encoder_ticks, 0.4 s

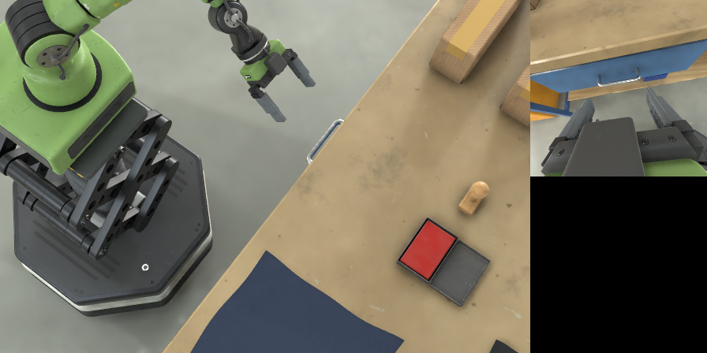R joints 28 63 6 118 53 -19 74, 302 -355 803, -1 -76 -64, -100 1 1, 94. Torso joints 190. Camera -364 -724 2208, 32 21 -92, 59 -81 3
2366,2766,2115,3385,2646,1834,2887,94,190

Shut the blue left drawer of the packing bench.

done
